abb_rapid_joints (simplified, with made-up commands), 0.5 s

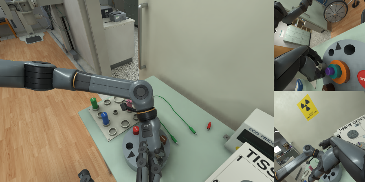R joints -5 36 4 120 -92 44 -151, 492 -121 280, 11 95 -29, 99 -9 11, 96, tips 17 -13 122, 29 106 123, 6 107 125, -18 107 121. L joints 59 21 -52 48 -79 65 65, 629 -67 80, 38 -25 -89, 57 82 1, 26, tips 17 -24 123, 25 -66 125, 6 -67 125, -14 -43 56. Torso joints 717. Base. Camera 489 -230 554, 29 68 -67, 91 -41 -2
T_ROB_R: MoveAbsJ [-5.5,35.7,4.0,120.1,-91.8,44.1,-150.8], v10, fine, tool0;
T_ROB_R: g_MoveTo 96.0;
T_ROB_R: Set_thumb [16.8,-12.7,121.9];
T_ROB_R: Set_index [29.1,106.0,123.5];
T_ROB_R: Set_middle [5.6,107.0,124.6];
T_ROB_R: Set_ring [-18.0,106.8,121.1];
T_ROB_L: MoveAbsJ [59.3,20.9,-52.0,47.5,-78.6,64.8,65.1], v10, fine, tool0;
T_ROB_L: g_MoveTo 25.9;
T_ROB_L: Set_thumb [16.7,-24.1,123.4];
T_ROB_L: Set_index [25.3,-66.4,124.9];
T_ROB_L: Set_middle [5.6,-66.5,125.0];
T_ROB_L: Set_ring [-13.6,-42.8,56.2];
Set_torso [716.5];
Set_base [0.0,0.0,0.0];

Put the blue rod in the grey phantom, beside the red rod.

T_ROB_R: MoveAbsJ [-5.4,35.8,4.0,120.3,-92.0,44.1,-150.4], v10, fine, tool0;
T_ROB_L: MoveAbsJ [54.7,34.2,-49.4,67.0,-79.0,65.9,74.0], v200, fine, tool0;
T_ROB_L: g_MoveTo 47.7;
T_ROB_L: Set_thumb [16.7,-14.2,123.5];
T_ROB_L: Set_index [26.2,-78.8,124.9];
T_ROB_L: Set_middle [5.6,-78.9,125.0];
T_ROB_L: Set_ring [-13.3,-40.3,65.8];
Set_torso [715.3];
